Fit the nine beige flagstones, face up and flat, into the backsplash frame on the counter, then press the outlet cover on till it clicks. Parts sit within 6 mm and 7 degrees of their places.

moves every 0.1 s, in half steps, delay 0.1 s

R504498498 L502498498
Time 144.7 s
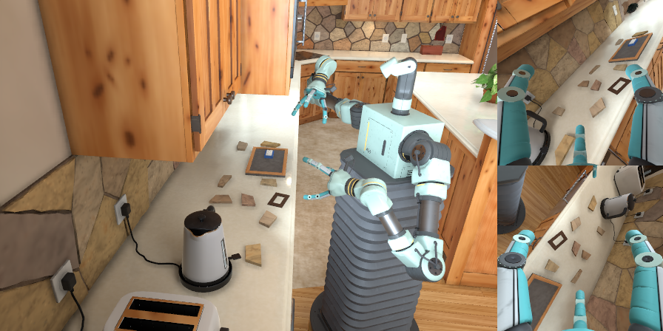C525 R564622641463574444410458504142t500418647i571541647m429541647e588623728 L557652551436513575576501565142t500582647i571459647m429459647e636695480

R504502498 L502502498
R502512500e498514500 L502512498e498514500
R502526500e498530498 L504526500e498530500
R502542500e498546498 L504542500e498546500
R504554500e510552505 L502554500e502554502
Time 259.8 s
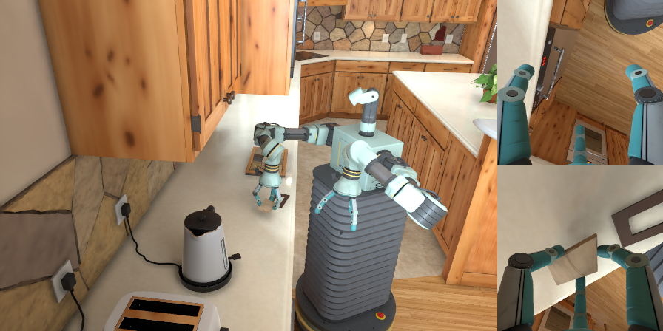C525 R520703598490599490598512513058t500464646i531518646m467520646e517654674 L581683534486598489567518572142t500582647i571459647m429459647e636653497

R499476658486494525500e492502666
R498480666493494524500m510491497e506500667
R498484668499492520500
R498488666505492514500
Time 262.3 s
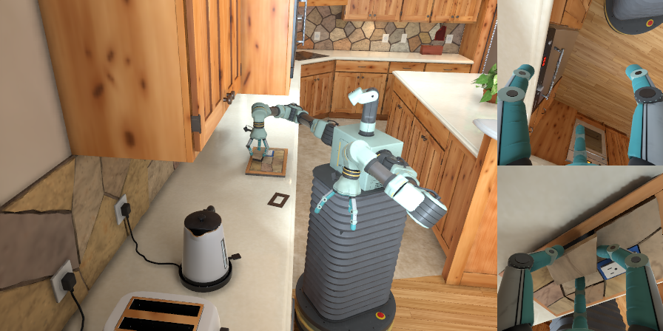C525 R515707727500600500594500534058t500463647i531518646m466519646e568664771 L580683534486598489567518572142t500582647i571459647m429459647e636654497

R502496498
R504496494
hold
hold
hold
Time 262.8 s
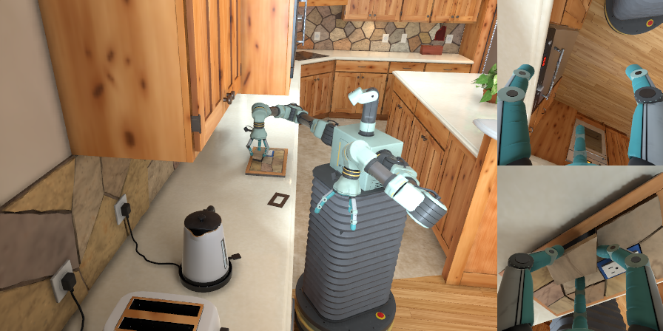C525 R515707726499600500594500534058t500463647i531518646m466519646e568664771 L580683534486598489567518572142t500582647i571459647m429459647e636654497

hold
R500496500502500496500
R498500498507498488500
R498504498509498484500
R500508498507498486500
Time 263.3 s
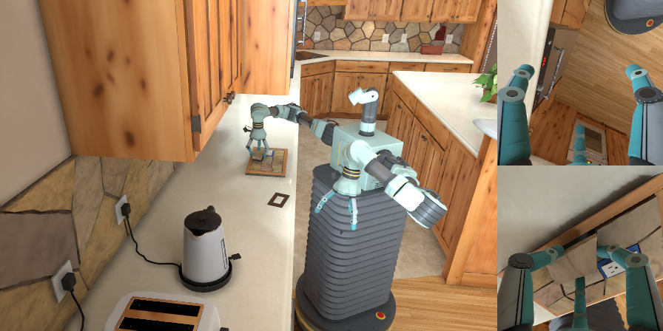C525 R515708726506600504593493535058t500463647i531518646m466519646e564663769 L580683534486598489567518572142t500582647i571459647m429459647e636654497

R500508498504500492500
R502510500502500496500
R502508500
hold
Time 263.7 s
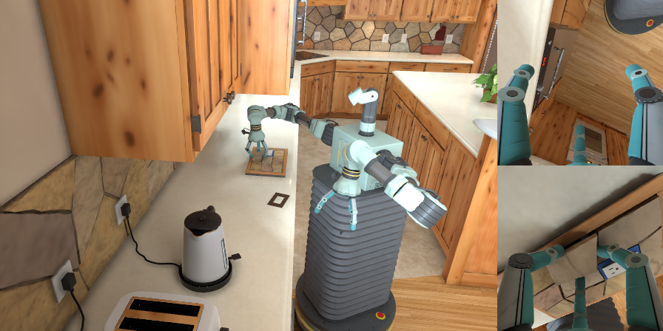C525 R515710726509599505593490535058t500463647i531518646m466519646e563663768 L581683534486598489567518572142t500582647i571459647m429459647e636654497

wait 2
Rt500508498i493496499m509492498
R504494498500500500500t500503499i497499499m503497499
R504492498t500499500i501500500m499500500
R502488498t500498500i502501500m498501500
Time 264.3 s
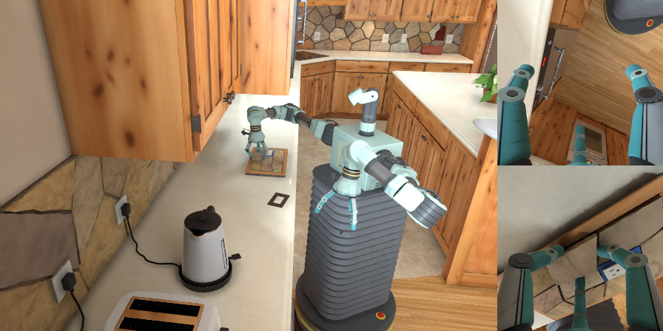C525 R515710726509599505593490535060t500462647i532518646m466520646e563663768 L580683534486598489567518572142t500582647i571459647m429459647e636654497

R502472500t500497500i503501500m497502500
R502452494500500504500t500496500i504502500m497502500
R510436473502498526500t500489500i510506500m491505500
R517434447505498550500t500482500i516510500m484509500
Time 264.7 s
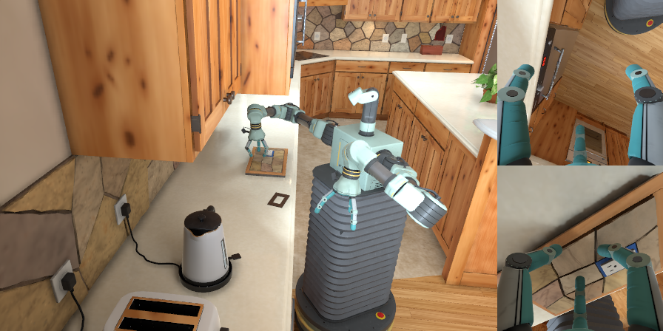C525 R515705726507600505593491535067t500459647i535520646m463522646e562662768 L580683534486598489567518572142t500582647i571459647m429459647e636654497

R524452429506498560500t500476500i521513500m479512500
R522474427503498552500t500476500i522513500m479512500
R515492449500498532500t500483500m487508500
hold
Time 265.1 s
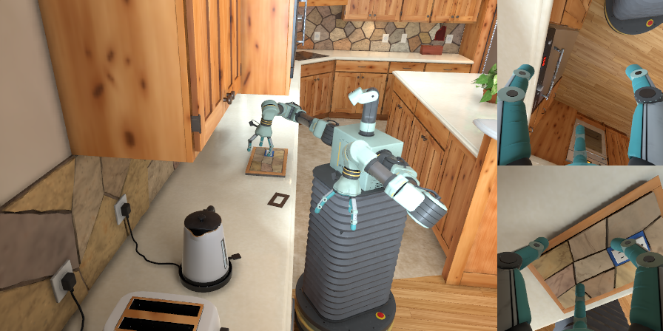C525 R518697713473596508590522537125t500429647i560535647m439535647e563661768 L581683534486598489567518572142t500582647i571459647m429459647e636654497

R502500494
hold
Rt500501500
hold
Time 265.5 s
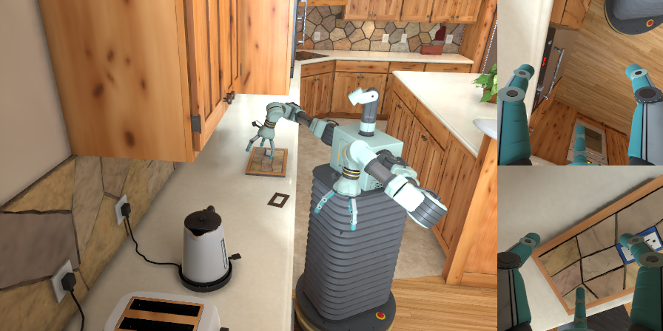C525 R517698712472596508590524537130t500426647i563537647m437537647e563661769 L580683534486598489567518572142t500582647i571459647m429459647e636654497

hold
hold
R502498502
hold
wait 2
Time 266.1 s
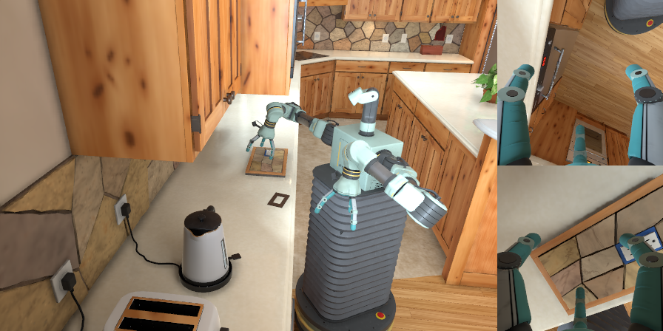C525 R518698713472596508590524537130t500427647i563537647m437537647e563661769 L580683534486598489567518572142t500582647i571459647m429459647e636654497

hold
Rt500499500i501501500m498501500
Rt500496500i504502500m496502500
Rt500493500i506503500m494503500
Rt500492500i506503500m494503500
Ri504502500
hold
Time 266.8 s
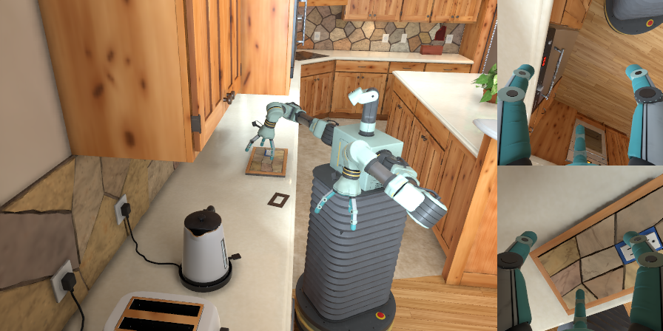C525 R518698713472596508590524537142t500418647i571541646m429541647e563661769 L580683534486598489567518572142t500582647i571459647m429459647e636654497

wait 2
R502498496500502500500t500505500i496498500m503498500
R500498492t500512500i489494500m510494500
R501500482498504500500
R504500472496506500500t500509499i490494500m509495499
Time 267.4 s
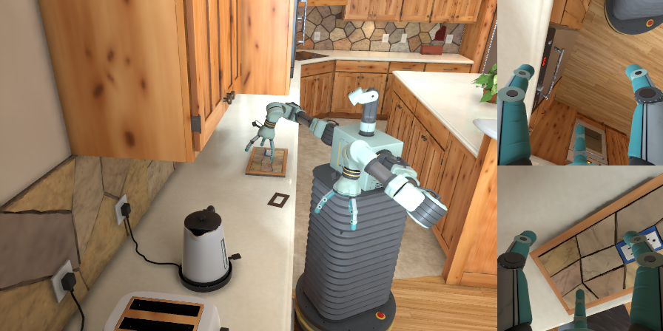C525 R517698711472596508590524536128t500428647i562536647m438536647e562661768 L581683534486598489567518572142t500582647i571459647m429459647e636654497

R504500460494510500500t500507499i490494500m509495499e471482480
R505500448492512500500t500506500i490494500m509495500
R506498436490514497500t500506500i490494500m510494500
R508500426488516495500t500506500i490494500m511494500
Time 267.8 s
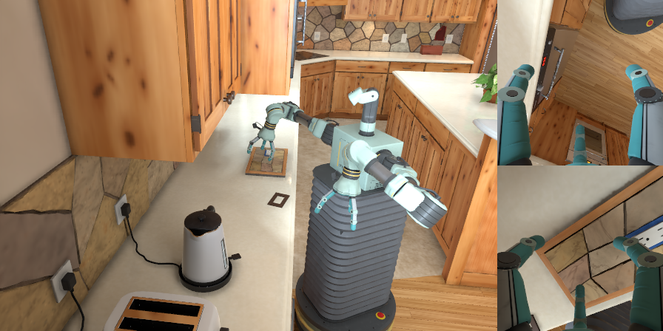C525 R518698703473596506593524528106t500436647i550529647m448530647e556658764 L580683534486598489567518572142t500582647i571459647m429459647e636654497

R509500418486518495500t500507500i490494500m510494500
R511500413486518493500t500508500i490494499m510494500
R513498409486518493500t500509500i490494495m510494496
R515498409486520493500t500509500i490494491m510494493
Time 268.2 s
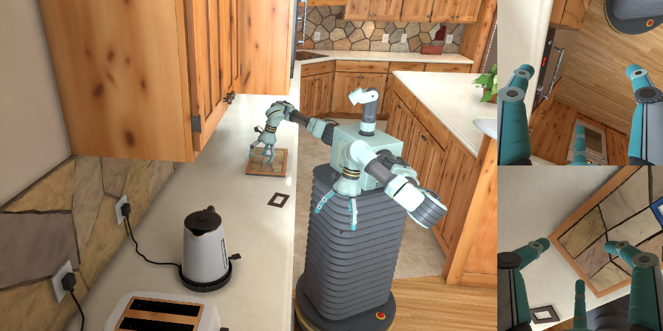C525 R519699688477597501596522516081t500445647i538522645m460523646e545655755 L580683534486598489567518572142t500582647i571459647m429459647e636654497

R517498409488520495500t500509500i488493487m511494488
R519498409488520495500t500510497i496498494m509495489
R521498409488520497500t500512492i496498494m504498494
R521498409488520497500t500512490m502499497
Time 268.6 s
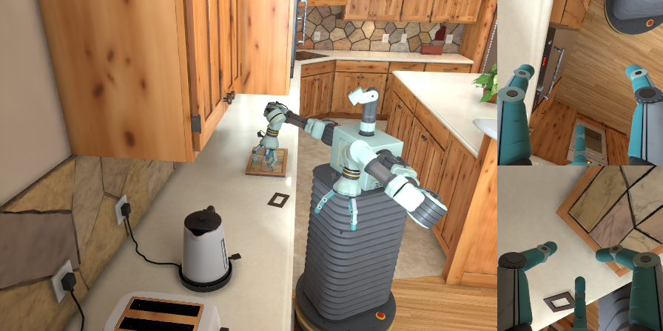C525 R522699673479598497598521504057t500456645i529517635m472516634e534654742 L580683534486598489567518572142t500582647i571459647m429459647e636654497

R523498409488520497500t500511490i500500499
R525498409488520499500t500507499i497498498m505497498e451498415
R529500412488522499500t500498503i499500500m501500500
R529500412486520499500t500499500
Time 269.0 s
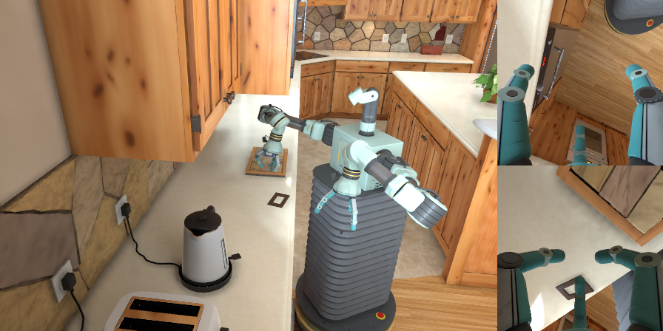C525 R526699657480598493598519491046t500468637i527516632m474515632e525654727 L580683534486598489567518572142t500582647i571459647m429459647e636654497

R531502412486520499500t500501497i499499500m500500499
R531504412486520499500t500503496i496497498m503498498
R535506414486520499500t500502496i501500500m499500500
R535508416486520497500t500501498
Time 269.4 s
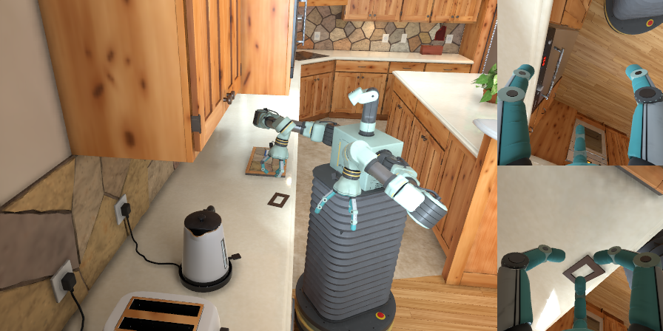C525 R531700639479597488595517475042t500469634i524514632m476514631e519655710 L581683534486598489567518572142t500582647i571459647m429459647e636654497

R535508420486520497500t500500498
R534510426488518495500
R532512436490516493500
R529514446492514494500
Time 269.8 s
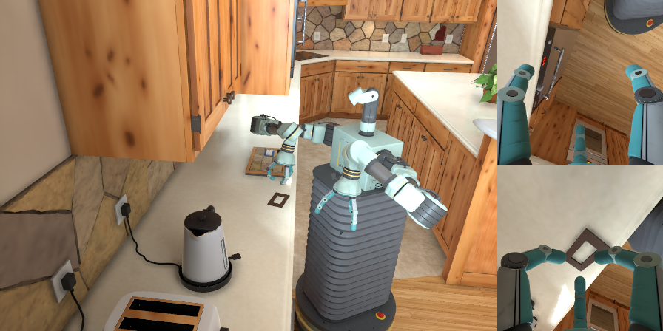C525 R537702625480597483592513463046t500469632i527515632m473515632e516659695 L581683534486598489567518572142t500582647i571459647m429459647e636654497

R523514455494510494500
R518514465496508496500
R513514477498506496500
R509514486498504498500
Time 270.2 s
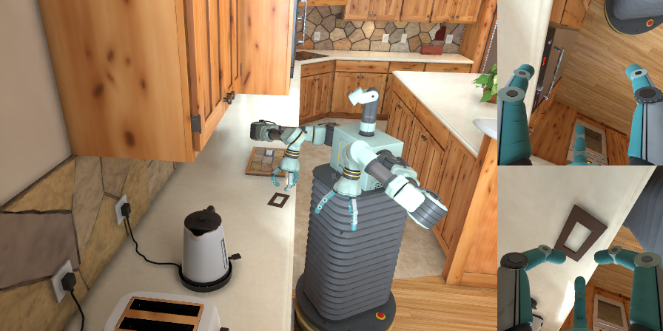C525 R541705618482597482590509458046t500469632i527515632m473515632e516662687 L581683534486598489567518572142t500582647i571459647m429459647e636654497

R506510494
hold
hold
hold
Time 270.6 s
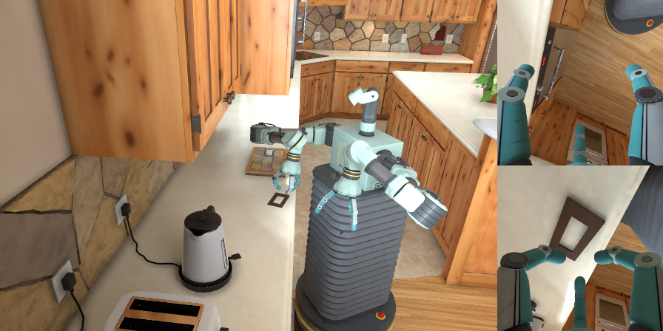C525 R541707617482597482590508457046t500469632i527515632m473515632e516663685 L581683534486598489567518572142t500582647i571459647m429459647e636654497

hold
hold
R500498504
R500498506
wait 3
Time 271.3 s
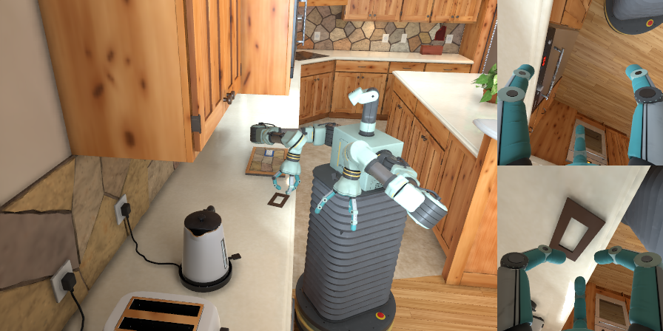C525 R541707617482597482590508457046t500469632i527515632m473515632e516663686 L581683534486598489567518572142t500582647i571459647m429459647e636654497

R502514500511500489500
R502530500521500479500
R502542498526500473500
R500544498523500477500
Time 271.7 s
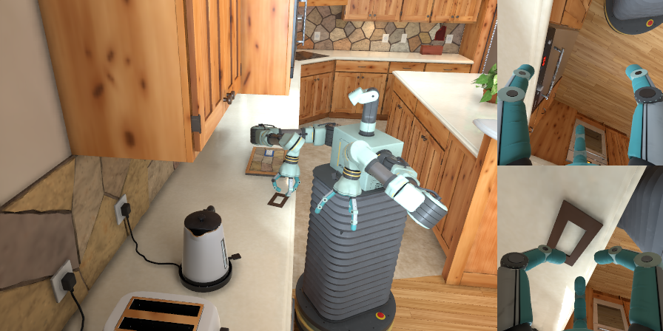C525 R542711617492599491591504458046t500469632i527515632m473515632e516666684 L581683534486598489567518572142t500582647i571459647m429459647e636654497

R500544500517500483500
R502544502511500491500
R502534504506498494500
R502522502
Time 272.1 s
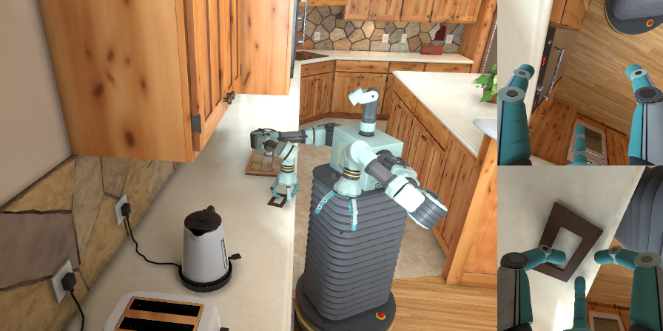C525 R542720617500600500591500458046t500469632i527515632m473515632e516670681 L581683534486598489567518572142t500582647i571459647m429459647e636654497

R502510502500500500500
hold
hold
hold
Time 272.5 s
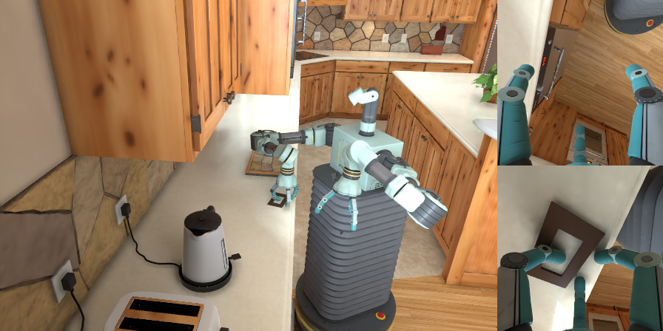C525 R542720617500600500591500458046t500469632i527515632m474515632e516671681 L581683534486598489567518572142t500582647i571459647m429459647e636654497

Rt500504500i496498500m504498500
hold
hold
Rt500505500i496498500m504498500
Ri496498501m504498501
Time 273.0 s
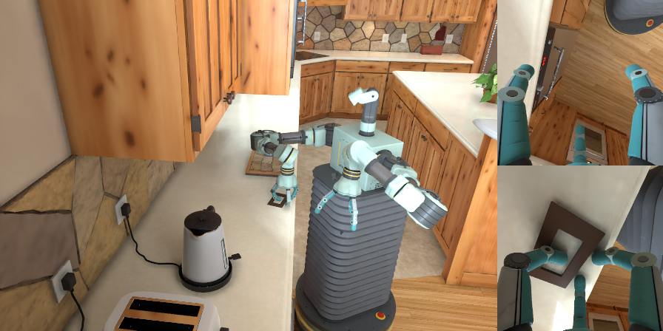C525 R542720617500600500591500458037t500472632i523513632m477513632e516671681 L581683534486598489567518572142t500582647i571459647m429459647e636654497

R502502502
Rt500503500i496498500m504498500
R502500504t500503500i496498500m504498500
R500500504t500503500i496498500m504498500
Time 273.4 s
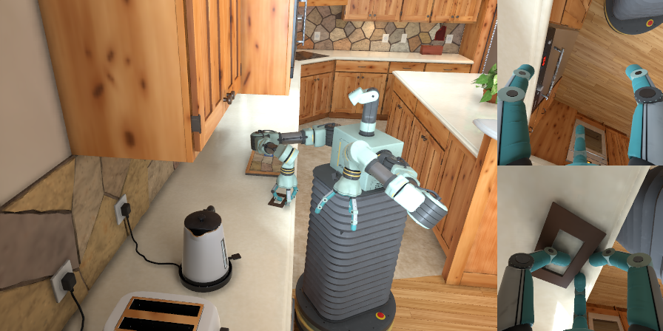C525 R542720617500600500591500458028t500477632i519511632m482511632e516671681 L581683534486598489567518572142t500582647i571459647m429459647e636654497

R500500504t500503500i496498500m504498500
Rt500504500i496498500m504498500
Rt500499500i496498500m504498500
Ri496497500m504497500
Ri501500500m504497500
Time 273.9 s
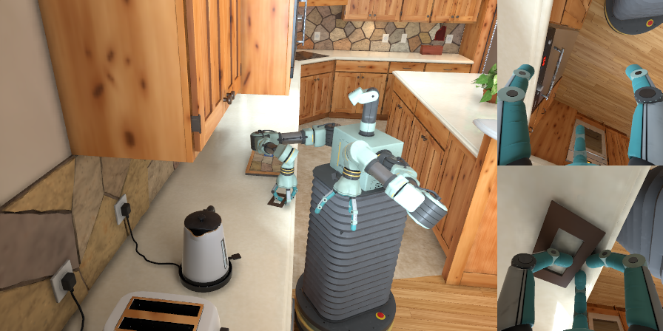C525 R542720617500600500591500458021t500478632i515509633m485509633e516671681 L581683534486598489567518572142t500582647i571459647m429459647e636654497

Rm504497500
Ri502501500m504497500
Rm504497500
R502502504m504497500
Rm504497500
Rm504497500
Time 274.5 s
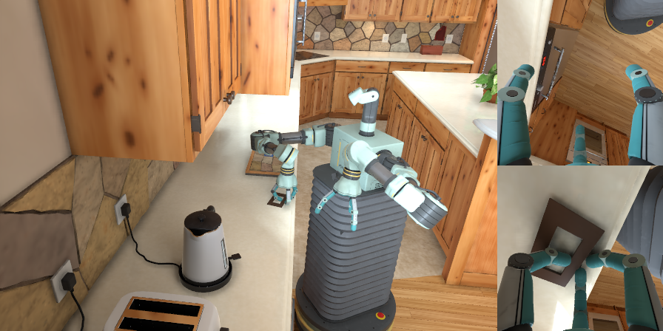C525 R542720617500600500591500458019t500476633i516509632m491506633e516671681 L581683534486598489567518572142t500582647i571459647m429459647e636654497

R502500504m504497500
Rm504496500
Rm505496499
Rm505496499
Rt500503499i499499499m502498498
Rt500505498i496498498m504497496
Rt500506498i496497498m504496496
hold
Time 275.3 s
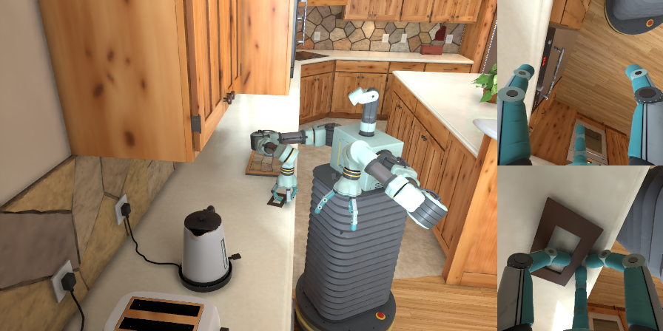C525 R542720617500600500591500458016t500477632i514508631m493506633e516671681 L581683534486598489567518572142t500582647i571459647m429459647e636654497

R502500504
hold
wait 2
R502492504
R502484504
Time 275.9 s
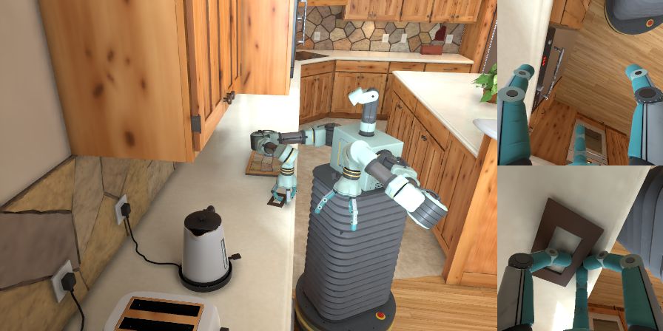C525 R542720617500600500591500458015t500477632i512507631m494507633e516671681 L581683534486598489567518572142t500582647i571459647m429459647e636654497

R502476504
R502468502
R502456502
R500444504t500505497i498499499m503494496
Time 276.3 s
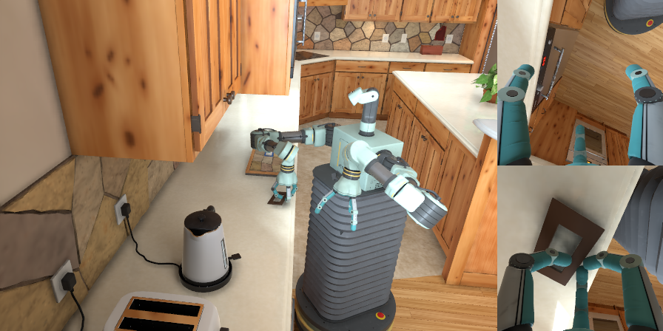C525 R542714617500600500591500458014t500477633i512507631m494507633e516668681 L581683534486598489567518572142t500582647i571459647m429459647e636654497

R495442512498498502500
R488450525496498506500
R475458549491498512500
R462462574487496517500
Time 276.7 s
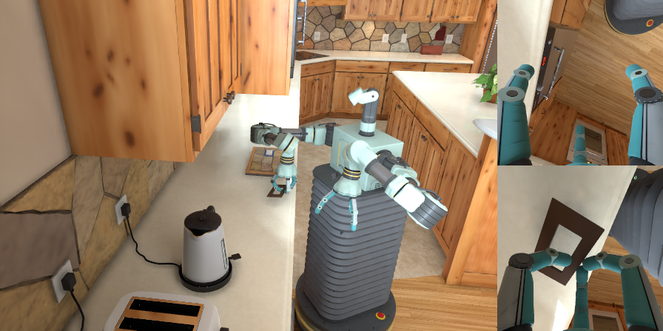C525 R539706622496600497591503459013t500477633i511507630m494507632e516661686 L581683534486598489567518572142t500582647i571459647m429459647e636654497

R448466605487494521500
R442470631491492523500
R443474653497492520500
R450478665503492516500t500506497i501499500
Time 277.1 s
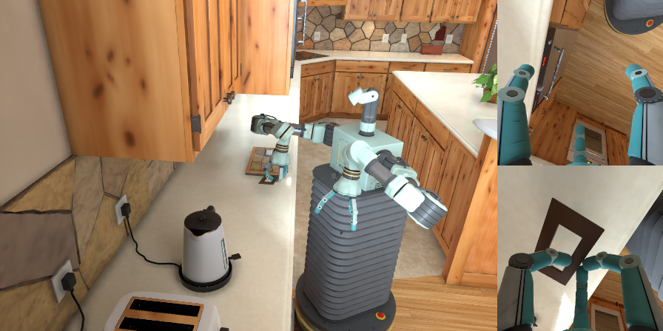C525 R528701645483598491592512463013t500477633i511507630m494507632e519657712 L581683534486598489567518572142t500582647i571459647m429459647e636654497

R460484672509492511500
R470488675514492505500
R484492675516492499500
R496496674514492495500
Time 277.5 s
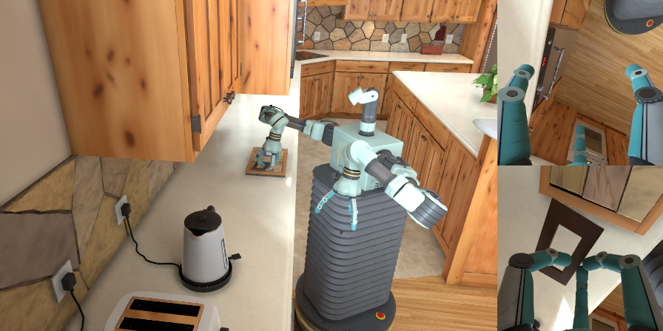C525 R523699672481598496593517468013t500477633i511506630m494507632e534655743 L581683534486598489567518572142t500582647i571459647m429459647e636654497

R508500673514492493500
R520502671513490491500
R532506668511490491500
R543510661507490490500
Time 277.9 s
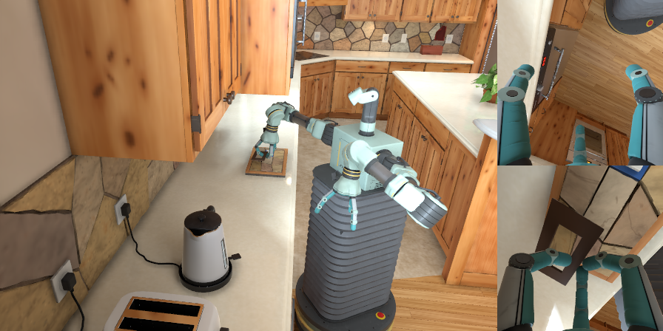C525 R526700702486599502596514474013t500477633i511506630m494507632e557660765 L581683534486598489567518572142t500582647i571459647m429459647e636654497

R551514651505490490500
R556518638503492490500
R555522615500492492500t500506496m502493497
R549526591498494494500
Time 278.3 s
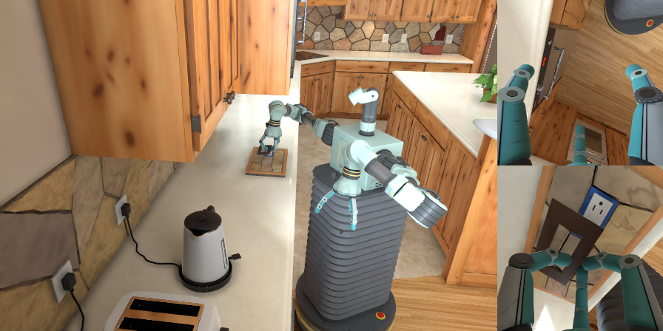C525 R536704729492600502598508480013t500477633i511506630m494507632e582667777 L581683534486598489567518572142t500582647i571459647m429459647e636654497

R538528562498494496500
R526528540
R515520519500498500500
hold
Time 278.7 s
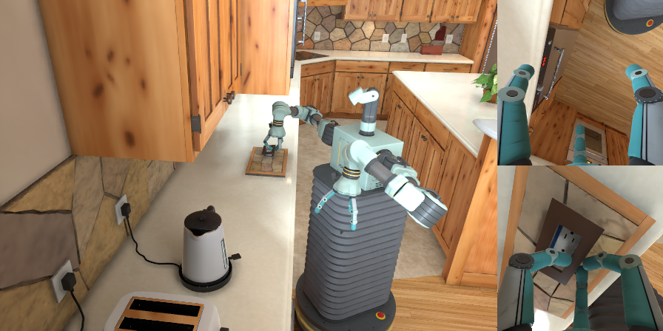C525 R540709736493600501598507482013t500477633i511507630m494507632e595670779 L580683534486598489567518572142t500582647i571459647m429459647e636654497

hold
hold
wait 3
R502496498i502499501m501493498
hold
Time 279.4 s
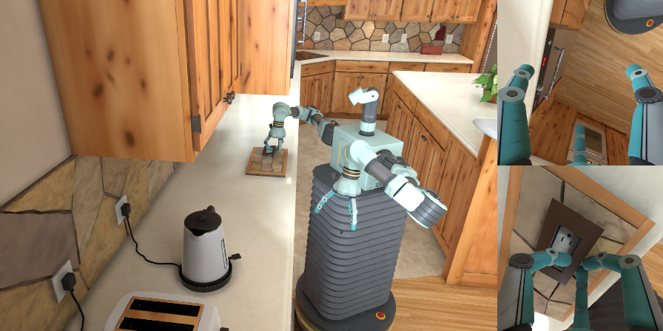C525 R540709736493600501598507482013t500477633i511507630m494507632e595670779 L580683534486598489567518572142t500582647i571459647m429459647e636654497

hold
Rt500505497i499499499m504495496
hold
hold
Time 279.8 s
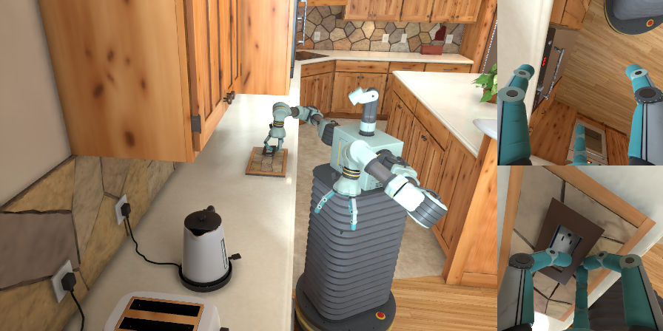C525 R540709736493600501598507482014t500477633i512507631m494507632e595670779 L580683534486598489567518572142t500582647i571459647m429459647e636654497

R502500498498500500500e498508500
R502504498494498500500e500510498
R502508498492498498500e504510500
R502510500e504506500
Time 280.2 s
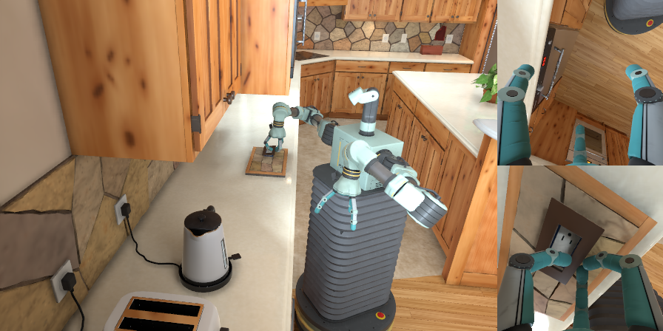C525 R540709736494600499598506482014t500477633i511507630m495507632e596671779 L580683534486598489567518572142t500582647i571459647m429459647e636654497

R502510500e500506500
R502506498500500502500
R504504498500500504500
R504504498502500508500
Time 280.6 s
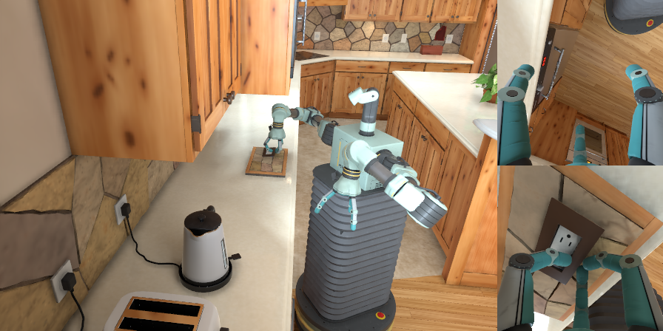C525 R540712735494600497598506483013t500478633i511507630m495507632e596673779 L580683534486598489567518572142t500582647i571459647m429459647e636654497

R504506500501500510500
R504506500
Rm502494497
hold
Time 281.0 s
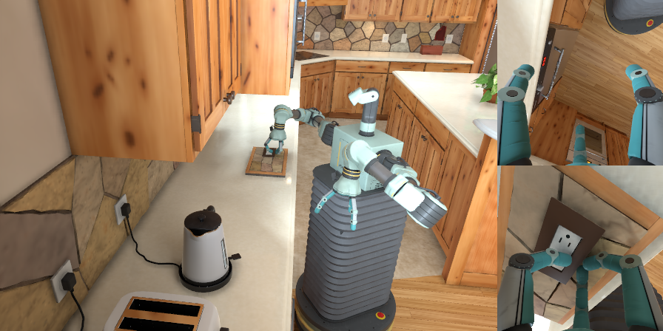C525 R540713735489599498598510483013t500478633i511507630m495507632e599674779 L581683534486598489567518572142t500582647i571459647m429459647e636654497

hold
R502498500t500503499i499499499m502497498
R502496500t500501500i500499500m500499500
R502494500t500498500i501501500m499501500
R502492500t500497500i503502500m497502500
R502484500t500495500i504502500m496502500
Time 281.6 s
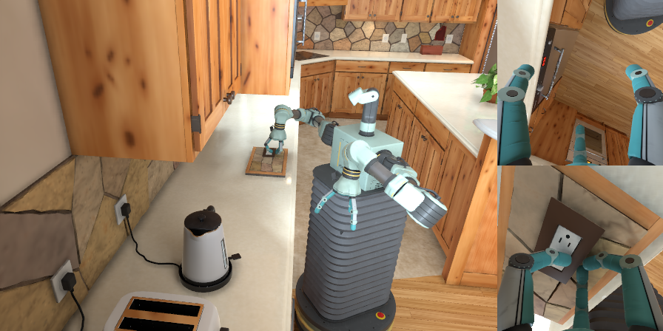C525 R540712735489599498598510483017t500475633i513508630m494508632e599674779 L580683534486598489567518572142t500582647i571459647m429459647e636654497

R500478500t500490500i511506501m482508500
R490480503502498494500t500489505i517509506m477511505
R478486507503498488500i515508507m479509505
R467492510503498484500t500496503i510506505
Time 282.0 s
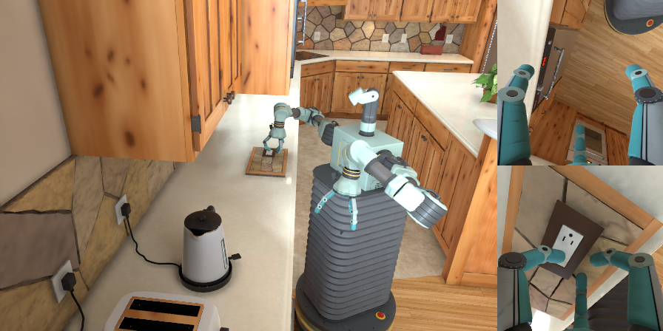C525 R538709736493600499598506484052t500464637i528516636m472517636e595671779 L581683534486598489567518572142t500582647i571459647m429459647e636654497

R465494510503498484500
R478500507503498488500
R492504504
R500508502
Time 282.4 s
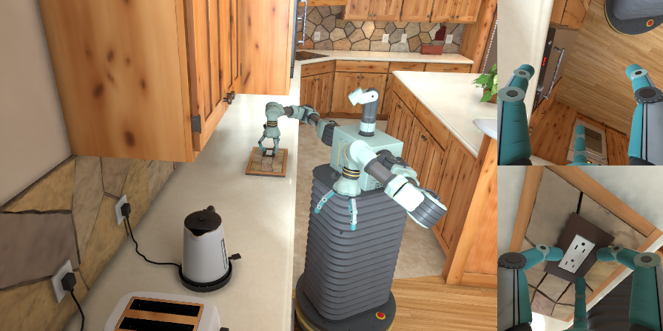C525 R534710737500600500599500485056t500464637i531518637m469518637e589668778 L580683534486598489567518572142t500582647i571459647m429459647e636654497

R502506500
hold
R502500500
hold
hold
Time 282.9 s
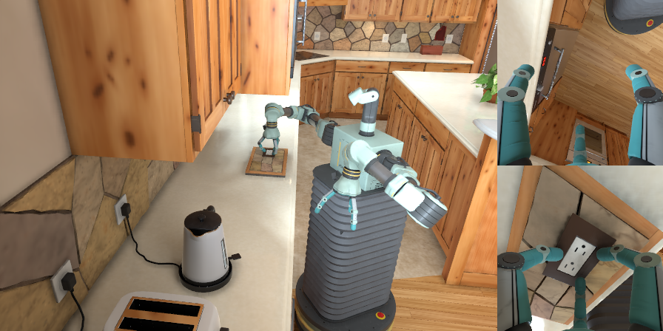C525 R534711738500600500599500485056t500464637i531518637m469518637e589668778 L580683534486598489567518572142t500582647i571459647m429459647e636654497

R502502500m500499500
R502508500
R502512500t500500501
R502518500i501500501m500499501
R502522500
